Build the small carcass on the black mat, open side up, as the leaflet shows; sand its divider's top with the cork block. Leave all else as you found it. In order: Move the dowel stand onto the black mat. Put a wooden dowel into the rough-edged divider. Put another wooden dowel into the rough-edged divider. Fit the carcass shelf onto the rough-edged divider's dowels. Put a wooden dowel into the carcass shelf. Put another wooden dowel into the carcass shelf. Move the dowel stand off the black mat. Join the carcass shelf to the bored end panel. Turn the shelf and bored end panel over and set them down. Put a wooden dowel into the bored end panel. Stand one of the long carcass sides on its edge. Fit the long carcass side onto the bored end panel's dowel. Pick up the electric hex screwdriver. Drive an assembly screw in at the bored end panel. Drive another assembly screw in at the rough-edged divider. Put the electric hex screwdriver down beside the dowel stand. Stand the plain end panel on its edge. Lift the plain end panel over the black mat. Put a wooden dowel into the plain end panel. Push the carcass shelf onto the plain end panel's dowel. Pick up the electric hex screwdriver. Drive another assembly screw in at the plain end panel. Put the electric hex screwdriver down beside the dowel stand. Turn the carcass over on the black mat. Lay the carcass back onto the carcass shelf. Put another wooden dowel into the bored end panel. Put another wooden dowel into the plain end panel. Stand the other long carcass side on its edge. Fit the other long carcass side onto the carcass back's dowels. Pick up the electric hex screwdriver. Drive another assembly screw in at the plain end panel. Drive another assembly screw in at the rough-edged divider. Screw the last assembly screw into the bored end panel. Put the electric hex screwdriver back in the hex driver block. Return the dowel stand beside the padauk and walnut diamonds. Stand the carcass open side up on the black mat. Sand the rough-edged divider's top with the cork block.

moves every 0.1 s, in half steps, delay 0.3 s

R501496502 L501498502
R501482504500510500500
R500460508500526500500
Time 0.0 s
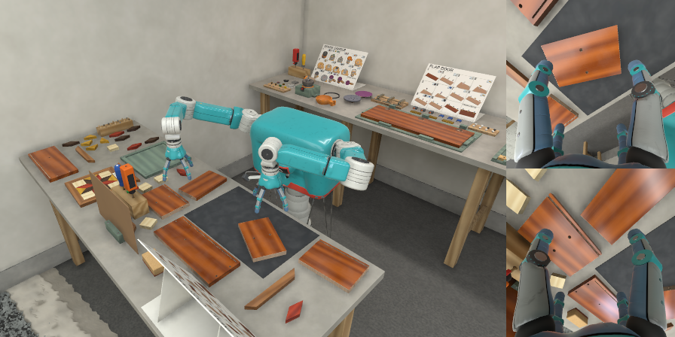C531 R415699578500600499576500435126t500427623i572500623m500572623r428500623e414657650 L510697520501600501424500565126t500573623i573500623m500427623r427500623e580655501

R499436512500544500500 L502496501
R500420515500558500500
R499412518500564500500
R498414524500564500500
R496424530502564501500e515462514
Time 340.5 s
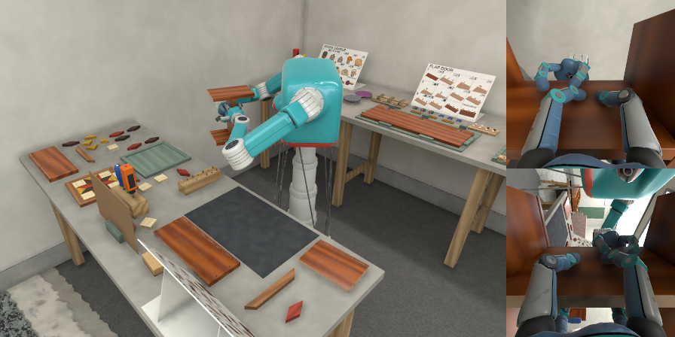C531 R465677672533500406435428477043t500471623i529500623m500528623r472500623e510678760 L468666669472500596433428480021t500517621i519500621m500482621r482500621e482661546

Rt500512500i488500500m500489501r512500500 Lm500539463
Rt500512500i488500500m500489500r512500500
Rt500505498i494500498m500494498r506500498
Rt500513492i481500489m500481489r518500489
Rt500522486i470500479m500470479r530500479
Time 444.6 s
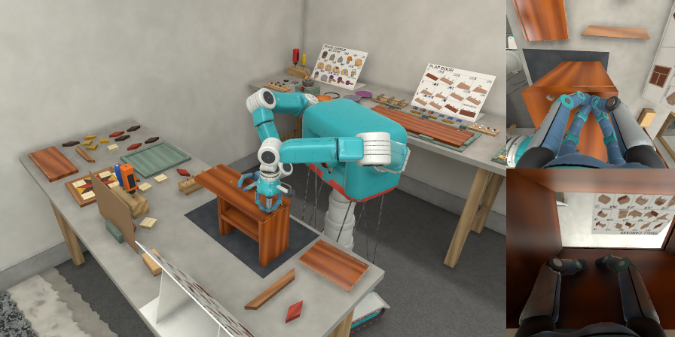C531 R486684520431497428553431452022t500483621i518500622m500518621r483500621e503633604 L508681488498600500501500400000t500504622i507500622m500496622r493500622e580620477

Ri460499458m502461461r539499462
Ri460499458m502461461r539499462 Lt500467469i459500452m500542450r541500452
Ri460499458m502461461r539499462
R498496499i460499458m502461461r539499462
R498496499500496500500i460499458m502461461r539499463
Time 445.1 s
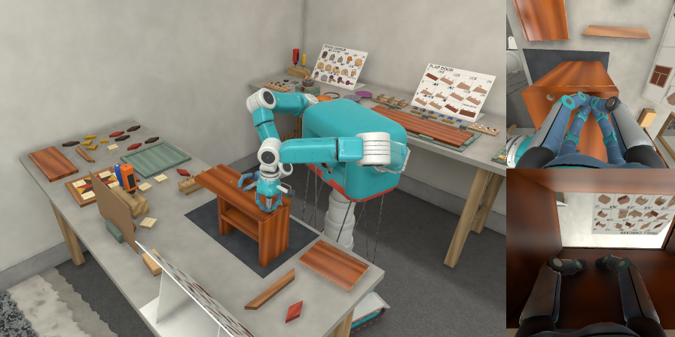C531 R486684520431497428553431452022t500483621i518500622m500518621r483500621e503633604 L508681488498600500501500400000t500503622i506500622m500496622r494500622e580620477

Ri460499458m502461461r539499463
R498496499t501525485i460499458m502461461r539499463
Ri460499458m502461461r539499463
Ri460499458m502461461r539499463
Ri460499458m502461461r539499463
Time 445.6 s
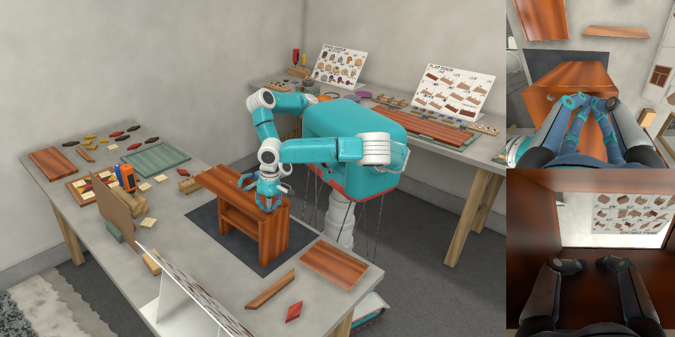C531 R486684520431497427554431452022t500483621i518500622m500518621r483500621e503633604 L508681488498600500501500400000t500503622i506500622m500496622r494500622e580620477

Rt501525484i460499458m502461461r538499463
Ri460499458m502461461r538499463
R499496498i460499458m502461461r538499463
R497496497i460499458m502461461r538499463
Ri460499458m502461461r538499463
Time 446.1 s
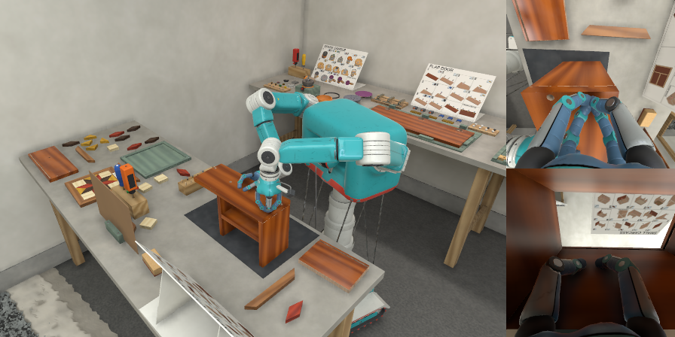C531 R486684520431497427554431452022t500482621i518500622m500518621r483500621e503633604 L508681488498600500501500400000t500503622i506500622m500496622r494500622e580620477

Rt501525484i460499458m502461461r538499463
Rt501525484i460499458m502461461r538499463
Rt501525484i460499458m502461461r538499463
Rt501525484i460499457m502461461r538499463
Rt501525484i460499457m502461461r538499463
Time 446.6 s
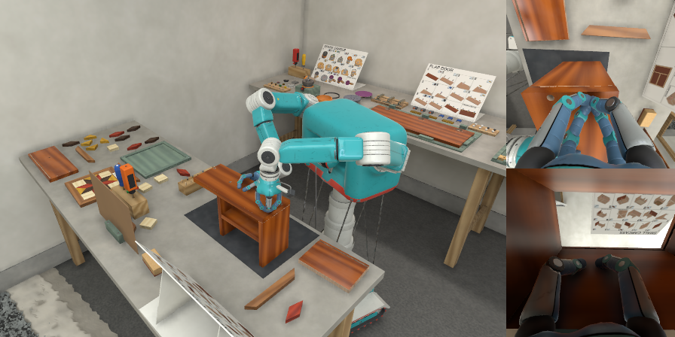C531 R486684520432497427554431452022t500482621i518500622m500518621r483500621e503633604 L508681488498600500501500400000t500503622i506500622m500496622r494500622e580620477

Rt501525484i460499457m502461461r538499463
R500496500t501525484i460499457m502461461r538499463
R502498501t500520489i465499471m502467473r532499475
Rt500507497i486500493m501487493r513500494
R502496501t500499500i501500500m500501500r499500500
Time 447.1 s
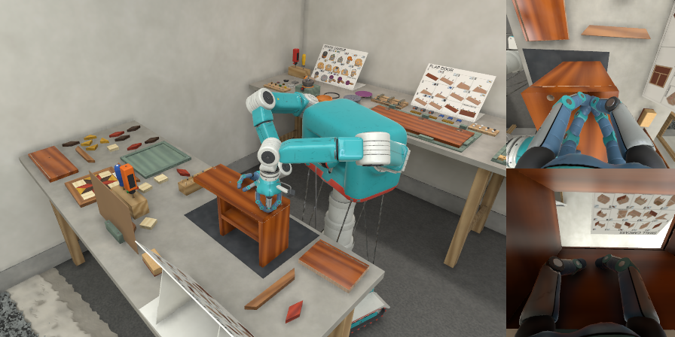C531 R486684520432497427554431452022t500482621i518500622m500518621r483500621e503633604 L508681488498600500501500400000t500503622i506500622m500496622r494500622e580620477

Rt500498500i502500500m500502500r498500500
Rt500497500i503500500m500503500r497500500
R498498499t500497500i503500500m500504500r496500500
Rt500495500i506500500m500506501r494500501
R499500498500500500500t500495500i506500500m500506501r494500501
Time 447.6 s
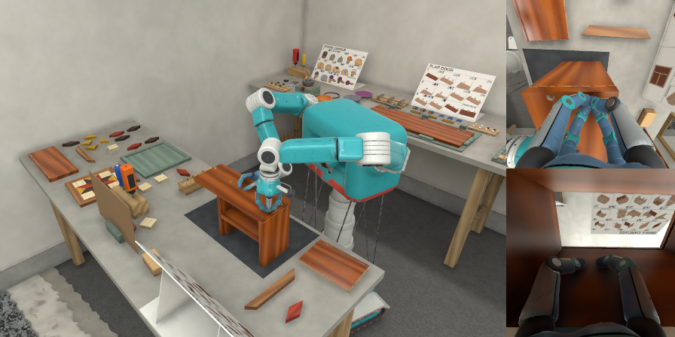C531 R486684520432497427554431452027t500479622i521500622m500520622r481500622e503633605 L508681488498600500501500400000t500503622i506500622m500496622r494500622e580620477

Rt500495501i506500500r495500501
R499502498500500500500t500496501i503500501
Rt500498501i500500501
Rt500501500
hold
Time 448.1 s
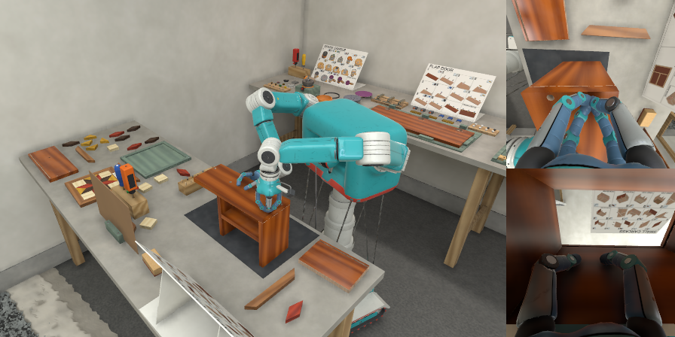C531 R486684521432496427554431453041t500472623i528500623m500526623r474500623e503633605 L508681488498600500501500400000t500503622i506500622m500496622r494500622e580620477

hold
hold
hold
hold
R497502495
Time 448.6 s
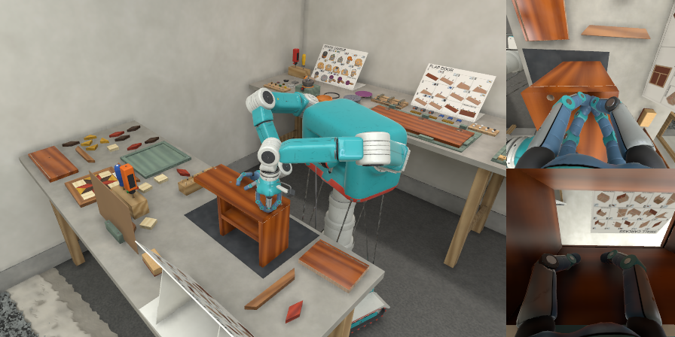C531 R486684521432496427554431453041t500472623i528500623m500527623r473500623e503633605 L508681488498600500501500400000t500503622i506500622m500496622r494500622e580620477

R495504495
hold
hold
hold
R520500520e504488501 L504488499501500498500
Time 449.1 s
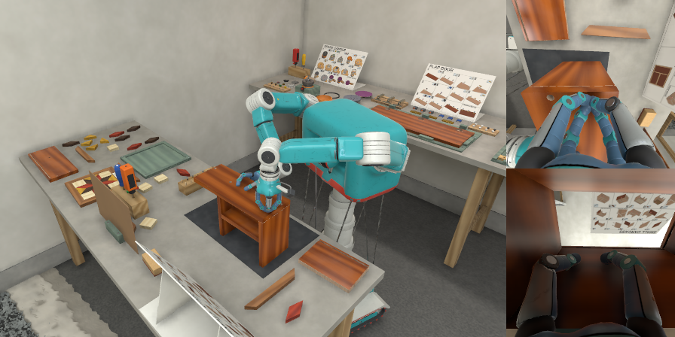C531 R486685520432496427554431453041t500472623i528500623m500527623r473500623e503634604 L508681488498600500501500400000t500503622i506500622m500496622r494500622e580620477

R542502544e503486503 L511446505500500500500t500468470i459500453m500542451r541500453
R560498569e502482507 L539420518t500477480i467500469m500533467r533500469
R570490588502502499500e499478512 L572424533t500499495i491500492m500508491r509500492
R550478594514504485500e489452543 L584436536501500498500t500516500i513500500m500485500r487500500
R520468596527506468500e482422584 L582444534t500517501i515500501m500483501r485500501
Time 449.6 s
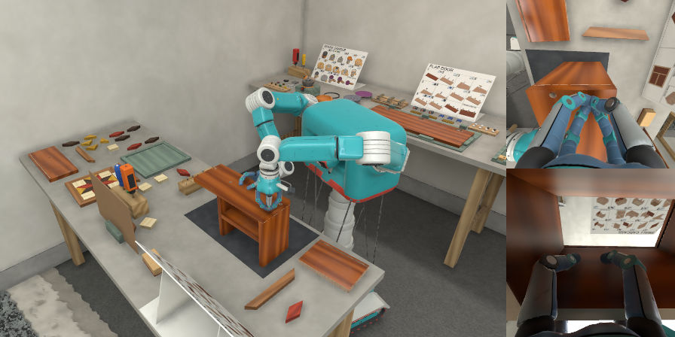C531 R491686526432497427554430453042t500472623i528500623m500527623r473500623e503631605 L509675489498600500501500400000t500503622i506500622m500496623r494500622e585615477

R497456600536508456500e480402631 L584446536
R484448599539508452500e493400661 L584444536499500498500
R481446596542508451500 L571454529
R480450592539508452500 L552466522t500501500
R480452586537508454500 L530480512
